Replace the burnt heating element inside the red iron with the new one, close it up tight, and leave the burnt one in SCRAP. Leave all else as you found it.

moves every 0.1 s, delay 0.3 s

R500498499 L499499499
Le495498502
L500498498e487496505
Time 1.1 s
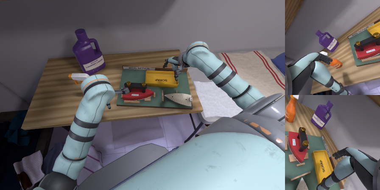C556 R536627369500600500451500587081t513490603i518589604m503590605e598599298 L461621328500600500549500413081t513510603i518411604m503411605e443614249

L500498498e484495506
R499499498
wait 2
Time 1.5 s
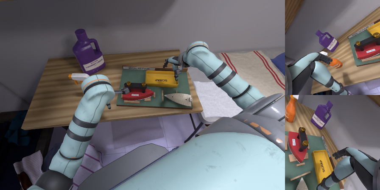C556 R536627369500600500451500587081t513490603i518589604m503590605e598599298 L461621328500600500549500413081t513510603i518411604m503411605e440613250

hold
B501500497
B505499487
B511498473
B516497459
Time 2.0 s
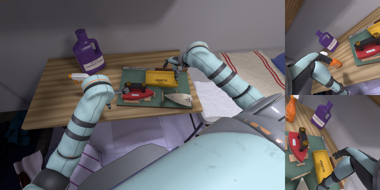C556 R536627369500600500451500587081t513490603i518589604m503590605e598599298 L461621328500600500549500413081t513510603i518411604m503411605e438612251

B520495448
B523494439
B526494432
B527493428
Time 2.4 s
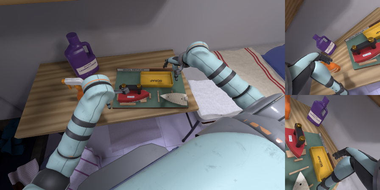C556 R536627370500600500451500587081t513490603i518589604m503590605e598599299 L461621328500600500549500413081t513510603i518411604m503411605e438613253

B527493428
B527493431
B525494436
B521495444
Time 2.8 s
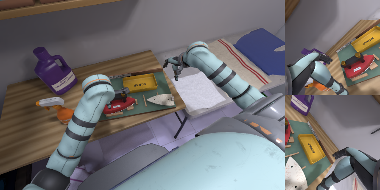C556 R536627369500600500451500587081t513490603i518589604m503590605e599599298 L462621328500600500549500413081t513510603i518411604m503411605e438612251

B517496455
B513497467
R500497497 B507499481
hold
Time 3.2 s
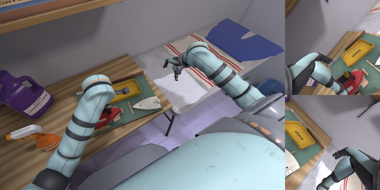C556 R536627369500600500451500587081t513490603i518589604m503590605e599599297 L462621327500600499549500413081t513510603i518411604m503411605e438612250

hold
hold
hold
hold
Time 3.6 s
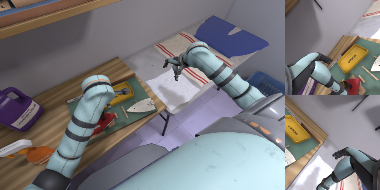C556 R536627368500600500451500587081t513490603i518589604m503590605e599599297 L462621327500600500549500413081t513510603i518411604m503411605e438613250

hold
hold
hold
hold
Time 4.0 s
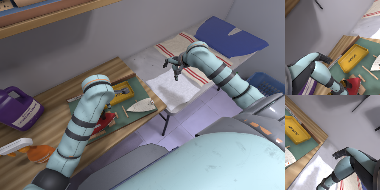C556 R536627369500600500451500587081t513490603i518589604m503590605e598599299 L461621328500600500549500413081t513510603i518411604m503411605e438612252

R494498494498501504500t500504501i500496501m500496500 L492496494t500496501i500504501m500504500e491500499
R489498489496502508500t500510501i500490501m500490500 L482494490t500490501i500510501m500510500e481500496
R484498486495503511500t500511501i500488501m500488500 L471492484t500489501i500512501m500512500e479503489
R481498483494504514500t500513500i500488500m500488500 L462490479t500487500i500512500m500512500e477505483
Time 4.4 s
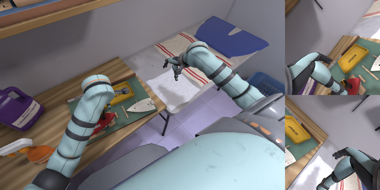C556 R536627369500600500451500587081t513490603i518589604m503590605e598599298 L461621328500600500549500413081t513510603i518411604m503411605e438613251

R481499481493505515500t500503500i500499500m500499500 L457489476500501500500t500497500i500501500m500501500e466501482
R481499481492504514500t501518500i500490500m500494500 L455487475t500482500i500510500m500506500e455495482
R481500482493504514500t500503500i500497500 L456488475t500497500i500503500e460494480
R481504483493504514500t500502500 L459489478t500498500
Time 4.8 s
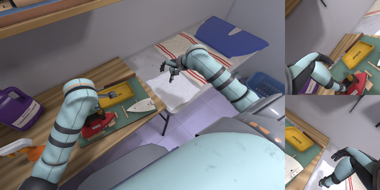C556 R529627363483598493455499590062t513502605i518576606m503577605e597602295 L450618321500600500549500413062t513498605i518424606m504423605e428614246

R483513484494504513500 L469491483i500499500
R486520486495503511500 L481494489500501500500
R492519491497502507500 L491497494
R497514496499501503500
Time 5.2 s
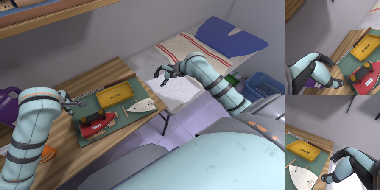C556 R520628356462591484462501592049t513509605i518571606m503572605e595607289 L431614312500600500548500412049t513490605i518429606m504428605e412612238

R499508498
hold
hold
hold
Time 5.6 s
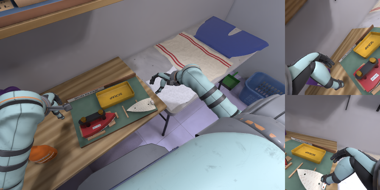C556 R516636352451585481465501594051t513508605i518571606m503572605e591612282 L426612309500600500547500412051t513492605i518429606m504429605e409612234

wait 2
R500497498 L500498498
R500496498 L500497498
hold
L499498498
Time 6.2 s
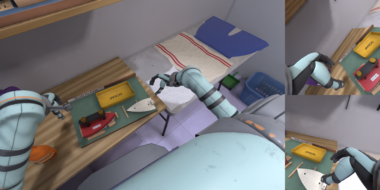C556 R516637352451585481465501594051t513508605i518571606m503572605e590612282 L426612309500600500547500412051t513492605i518429606m504429605e409612234

hold
hold
R500500498 L500500499
R500505499e509499506 L500505499e500507501
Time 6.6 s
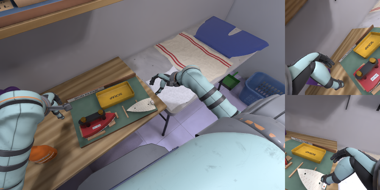C556 R516637352451585481465501594051t513508605i518571606m503572605e591612282 L426612309500600500547500412051t513492605i518429606m504429605e409612234

R500513499e517500513 L500513499e500516502
R500520499e518504514 L500521499e500523502
R500524499e515506512 L500525499e499525500
R500524499e512508511 L500525499e499524500
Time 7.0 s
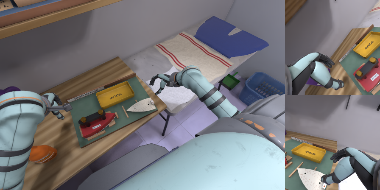C556 R516637352451585481465501594051t513508605i518571606m503572605e592611283 L426612309500600500547500412051t513492605i518429606m504429605e409612234

R500521499e509510510 L499521499e500524502
R499517499e508510509 L499518499500500500500e502524504
R500517498e508509509 L500518498e502523504
R500517499e508508510 L500517498e501523504
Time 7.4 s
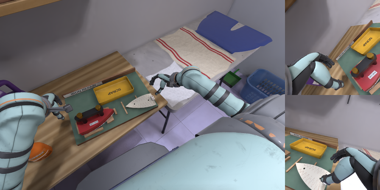C557 R517638350452585481465501594051t513508605i518571606m503572605e600604286 L427614307500600500547500412051t513492605i518429606m504429605e410612232

R500514499e508506511 L500513499e504524507
R500506499e508500511 L500507499e505518507
Re505496507 L500500498
hold
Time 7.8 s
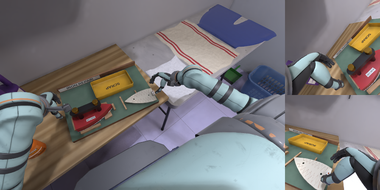C558 R518637347451585481465501594051t513508605i518571606m503572605e605598287 L428613304500600500547500412051t513492605i518429606m504429605e411613231

hold
hold
hold
R499508500t500503500i500496500m500495500
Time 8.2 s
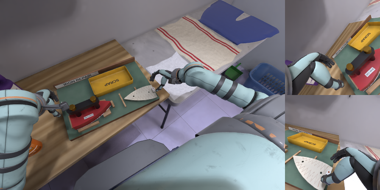C559 R519634346451585481465501594051t513508605i518571606m503572605e608593288 L429610303500600500547500412051t513492605i518429606m504429605e414614231

R499516500500499501500
R500519500i500496500m500495500
R500519499t500503500i500495500m500495500
R500515499500500500500t500504500i500495500m500495500
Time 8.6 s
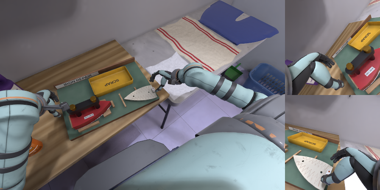C559 R519636346451585481465501594050t513509605i518571606m503571605e608594288 L429610303500600500547500412051t513492605i518429606m504429605e414614231

R500509499i500495500m500495500
R500504499t500504500i500494500m500495500
Rt500505500i500494500m500495500
Rt500505499i500494499
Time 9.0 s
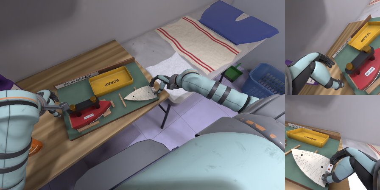C559 R519645346450585480464501593039t513512605i518565606m504564605e606597287 L429610303500600500547500412051t513492605i518429606m504429605e414614231

Rt500505499i500494499m499496500
Rt500505500i500494500m499496501
Rt500501500i500498500m499496500
Rt500499500i500502500m500496500
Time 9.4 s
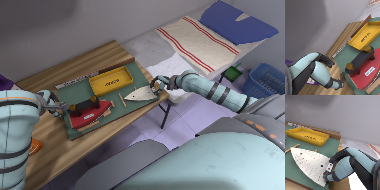C559 R519645347450585480464500593028t513518605i518558605m504559605e606597287 L429610303500600500547500412051t513492605i518429606m504429605e414614231

Rm500495500
Ri500501500
Rt500506499i500496499m499500500
Rt501515497i500490498m500498499
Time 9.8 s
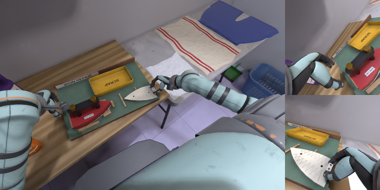C559 R519645347450585481464500593024t513519605i518556605m504556605e606597287 L429610303500600500547500412051t513492605i518429606m504429605e414614231

Rt502522494i499486496m500495498
Rt502522493i499486495m500493497
R500499498i499485495m500492498
R500495498
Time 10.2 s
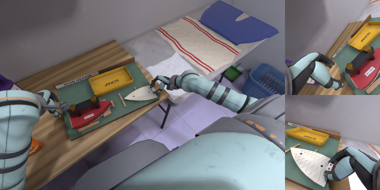C559 R519645347450585480464500593021t513521604i518555605m504555604e606597287 L429610303500600500547500412051t513492605i518429606m504429605e414614231

R500490498
R499486499t501518495i500487496m500494498
R499484499500500501500t501515496i500490497m500495499
R500485499
R500488499t501516495i499489496m500495498
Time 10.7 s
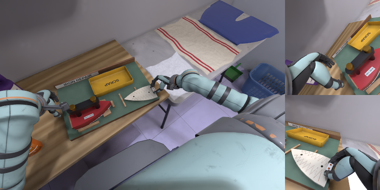C559 R519644346451585480464501593020t513522604i517554605m504555605e606596287 L429610303500600500547500412051t513492605i518429606m504429605e414614231

R500492498t501519494i499487496m500494498
Rt502521493i499486495
R500498499t502522493i500485495m500493498
hold
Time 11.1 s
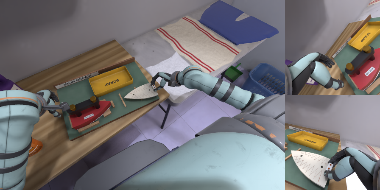C559 R519638346450584480464501593021t513521604i518554605m503554605e608594288 L429610303500600500547500412051t513492605i518429606m504429605e414614231

hold
hold
R497497501500494500500
R495496504500488500500
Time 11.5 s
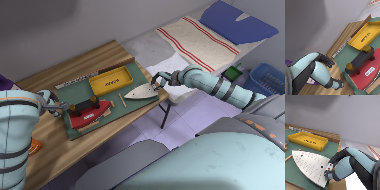C559 R519638346450584480464501593020t513521604i518554605m503554605e608594288 L429610303500600500547500412051t513492605i518429606m504429605e414614231

R494494507500485500500
R494493509501483500500
R494493508501482500500
R493493507500482501500
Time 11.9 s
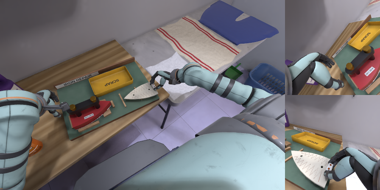C559 R518637347452584476456501590020t513521604i518554605m503554605e608590293 L429610303500600500547500412051t513492605i518429606m504429605e414614231

R493494505500482500500
R492494503500482500500
R492494501500482500500
R492495499500482500500
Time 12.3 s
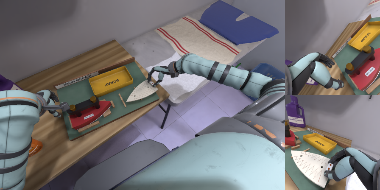C559 R516636350460584464434500575020t513521604i518554605m503554605e605585304 L429610303500600500547500412051t513492605i518429606m504429605e414614231

R492496498500482500500
R493497497500482500500
R492497496500482500500
R492496495500482499500
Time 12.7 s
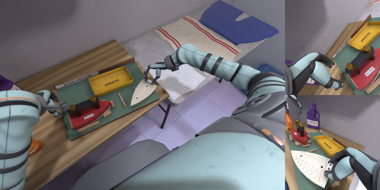C559 R513634351471585455415500553020t513521604i518554605m503554605e598586311 L429610303500600500547500412051t513492605i518429606m504429605e414614231

R491497494500482499500
R490497494500482499500
R490497494500482499500
R490497494500482499500
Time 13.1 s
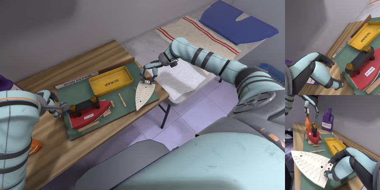C559 R510633350485585449404500528020t513521604i518554605m503554605e590587317 L429610303500600500547500412051t513492605i518429606m504429605e414614231

R489498494500482499500
R489498494500482499500
R489498493500482499500
R489498492500482499500
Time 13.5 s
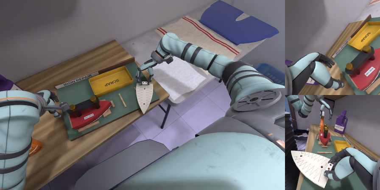C559 R506633347503585447400502497020t513521604i518554605m503554605e578587325 L429610302500600500547500412051t513492605i518429606m504429605e414614231

R488497492500482499500
R488497493501482499500
R489498493501482499500
R489498492500482499500
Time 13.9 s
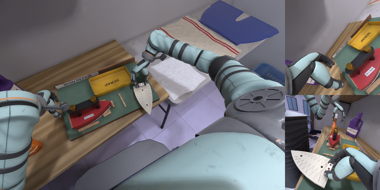C559 R502633345517584449404503472020t513521604i518554605m503554605e570586328 L429610302500600500547500412051t513492605i518429606m504429605e414614231

R488498492500482499500
R488498492501482499500
R489498492501482500500
R490497492501482500500
